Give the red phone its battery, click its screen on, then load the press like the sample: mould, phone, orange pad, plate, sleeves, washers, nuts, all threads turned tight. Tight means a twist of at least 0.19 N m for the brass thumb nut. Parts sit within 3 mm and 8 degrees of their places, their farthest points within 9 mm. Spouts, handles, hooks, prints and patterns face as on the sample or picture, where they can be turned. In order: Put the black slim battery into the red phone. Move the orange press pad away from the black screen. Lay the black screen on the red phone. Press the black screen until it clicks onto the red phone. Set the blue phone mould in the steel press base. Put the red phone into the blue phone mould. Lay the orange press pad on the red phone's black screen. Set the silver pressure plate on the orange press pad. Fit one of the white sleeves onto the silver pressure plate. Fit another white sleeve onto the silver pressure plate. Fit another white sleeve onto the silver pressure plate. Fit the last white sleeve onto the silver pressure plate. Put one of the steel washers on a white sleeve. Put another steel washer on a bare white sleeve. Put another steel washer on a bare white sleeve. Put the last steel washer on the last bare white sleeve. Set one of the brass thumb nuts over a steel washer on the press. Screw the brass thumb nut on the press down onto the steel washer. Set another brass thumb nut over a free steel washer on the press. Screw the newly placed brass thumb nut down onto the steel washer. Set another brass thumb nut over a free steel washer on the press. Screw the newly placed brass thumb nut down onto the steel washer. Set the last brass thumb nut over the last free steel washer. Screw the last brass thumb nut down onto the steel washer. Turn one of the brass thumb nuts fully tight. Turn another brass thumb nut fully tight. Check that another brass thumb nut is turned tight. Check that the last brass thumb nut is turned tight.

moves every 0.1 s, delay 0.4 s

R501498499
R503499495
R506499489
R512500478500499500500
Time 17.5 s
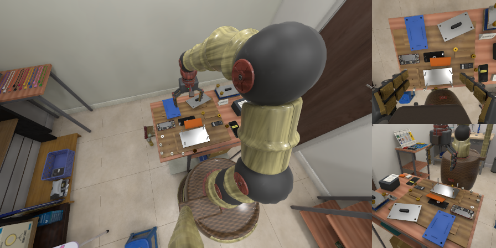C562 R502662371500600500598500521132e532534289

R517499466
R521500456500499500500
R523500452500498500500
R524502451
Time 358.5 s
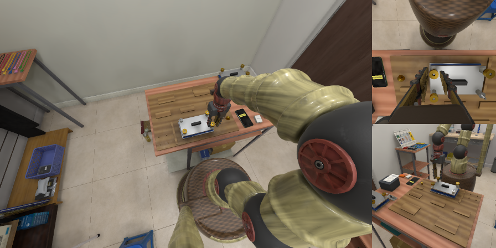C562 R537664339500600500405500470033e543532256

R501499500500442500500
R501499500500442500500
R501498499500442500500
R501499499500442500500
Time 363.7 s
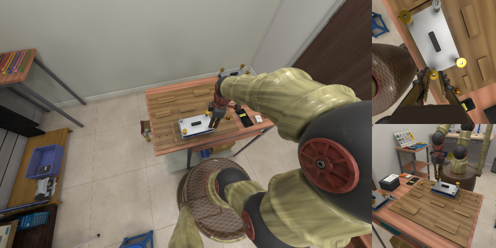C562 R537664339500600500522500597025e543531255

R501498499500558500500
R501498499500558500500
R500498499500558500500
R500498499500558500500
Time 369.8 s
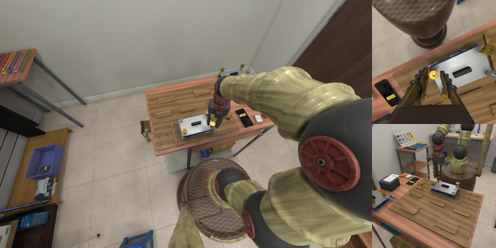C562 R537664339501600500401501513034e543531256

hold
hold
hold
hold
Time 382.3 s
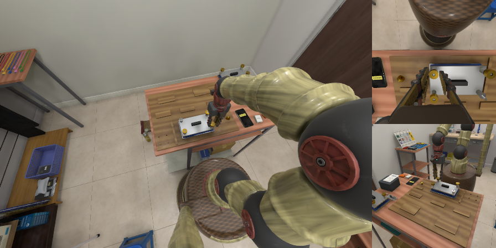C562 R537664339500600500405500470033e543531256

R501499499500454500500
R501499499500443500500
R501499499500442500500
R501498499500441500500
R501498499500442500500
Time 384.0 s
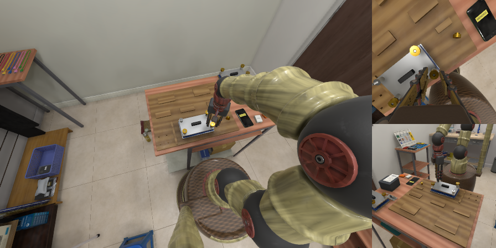C562 R537664339500600500597500478033e543531256

R501499499500442500500
R501499499500442500500
R501499499500442500500
R501498499500442500500
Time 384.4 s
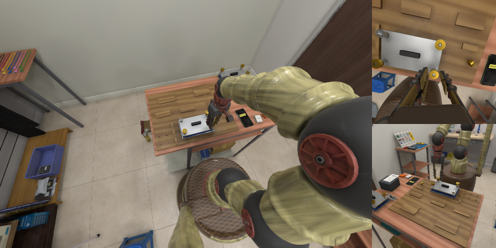C562 R537664339500600500588500548033e543531257

R501498499500442500500
R501499499500442500500
R501499499500442500500
R501499499500442501500
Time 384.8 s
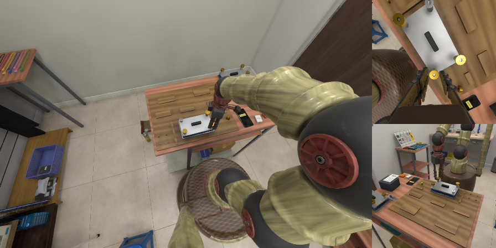C562 R537664339500600500512500599033e543531256

R501498500500442501500
R501499499500446500500
R500499499500465500500
R500499499500486500500
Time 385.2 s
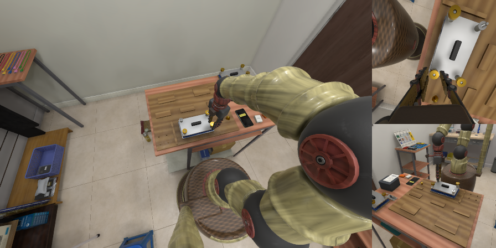C562 R537664339500600500435500576033e543531256

Re500503497
R501498499501500500484
R501499499
hold
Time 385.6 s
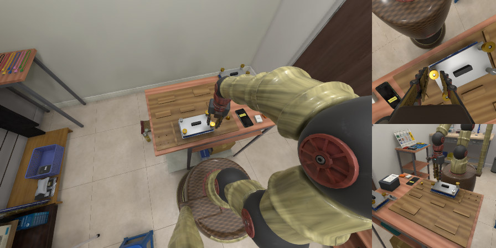C562 R537664339500600500401500515033e543531257

hold
hold
hold
hold
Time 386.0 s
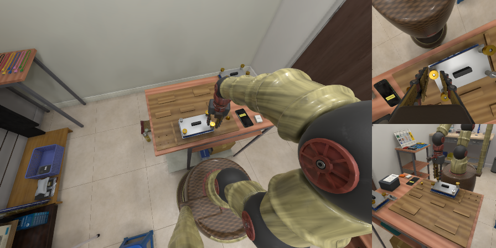C562 R537664339500600500401500513033e543531256

hold
hold
hold
hold
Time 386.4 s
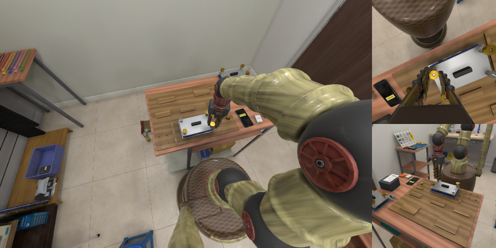C562 R537664339500600500401500513026e543531256

hold
R501499499500504500500
R501499499500523500490
R501499499500543500500
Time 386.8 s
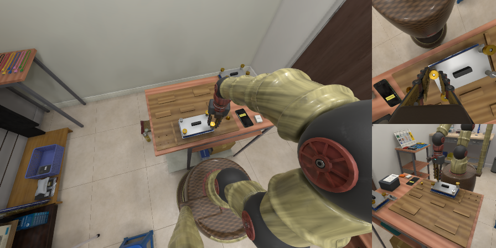C562 R537664339500600500401500513025e543531256

R501499499500554500500
R501498499500556501500
R501498499500557501500
R501498499500557500500
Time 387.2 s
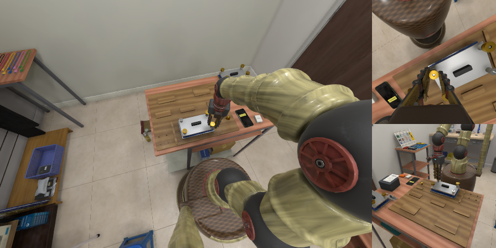C562 R537664339500600500403500525025e543531256

R501498499500557500500
R501498499500557500500
R501498499500557500500
R501498499500557501500
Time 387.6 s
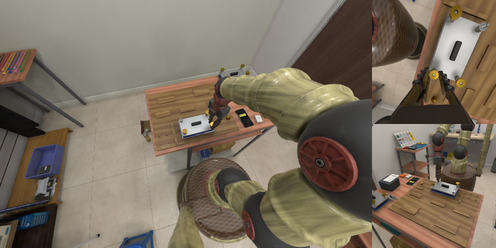C562 R537664339500600500450500587025e543531256

R501498499500556500500
R500498499500553500500
R500498499500535500500
hold
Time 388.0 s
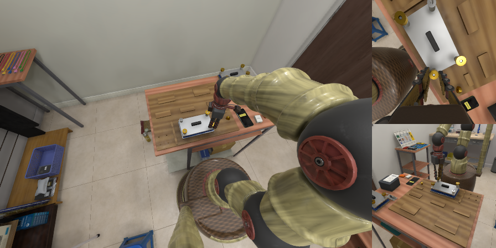C562 R537664339500600500529500596025e543531256

hold
hold
R500498499500522500500
R500498499500544500500
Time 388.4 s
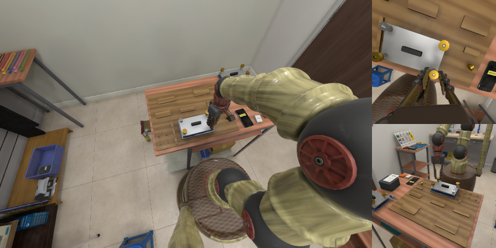C562 R537665339500600500583500556025e543531256

R500498500500555500500
R500498500501552500500
R501498500501534500500
hold
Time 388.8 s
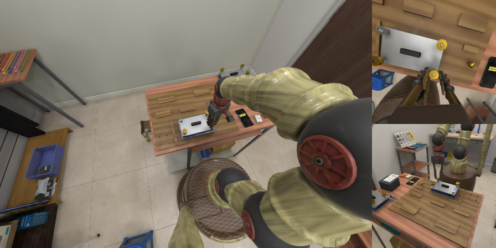C562 R537665339500600500585500552025e543531256

R501498500500504501500
hold
hold
R501498501501501500513
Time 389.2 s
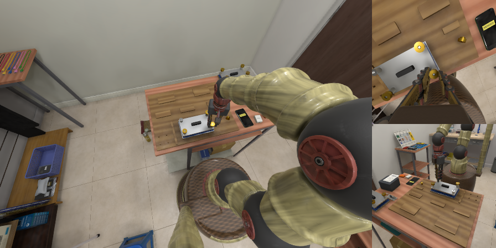C562 R537665338500600500598500482025e543531256

hold
hold
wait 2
R501498500
hold
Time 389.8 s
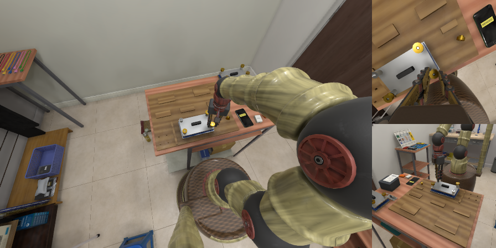C562 R537665339500600499598500480025e543531257

hold
hold
hold
R501493499
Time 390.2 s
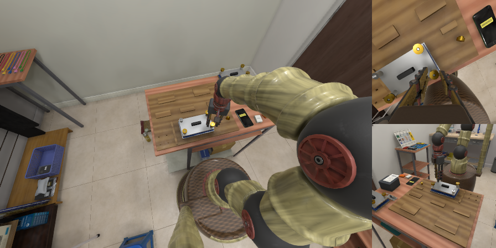C562 R537664339500600500598500479035e543531256

R502486500500499500500
R506483503500495500500
R511486507500488500500
R519494513500477500500
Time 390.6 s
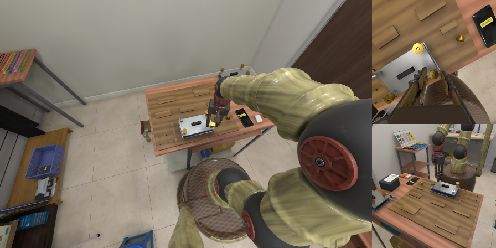C562 R537664339500600500598500479038e543531256

R527500518500467500500
R535503523500459500500
R539503526500454500500
R540505527500452499500
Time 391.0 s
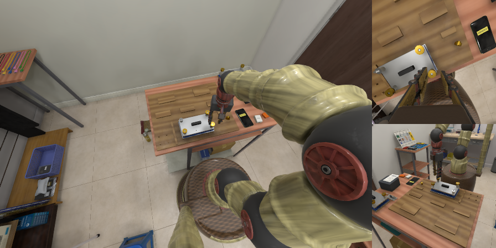C562 R540659341500600500600500491038e543531254

R539510526501453499500
R533521522501460499500
R525532517501469499500
R515541510501481499500
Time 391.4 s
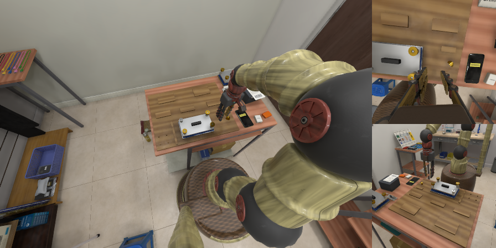C562 R552660349499600500591501541038e544531264

R507542504501491499500
R502533500501497499500
R500520499501499499500
R500508499
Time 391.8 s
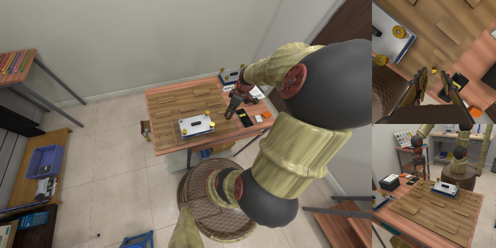C562 R566671360499600499552501586038e548534279

R499504497
hold
hold
hold
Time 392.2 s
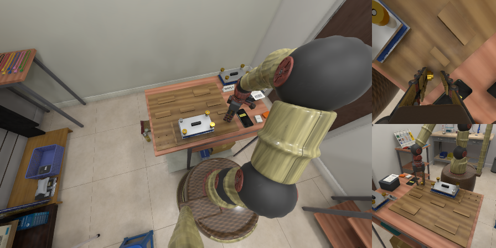C562 R567682361500600500547500588038e551538289

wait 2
R499509497
R499514497
R498522496
R498531495
R498538495
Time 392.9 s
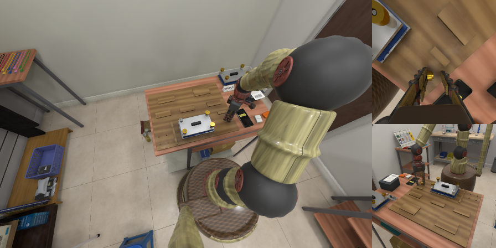C562 R567682361500600500547500588038e551538289

R498543496
R501501503
R501501503500500500497
R501502503501500500500
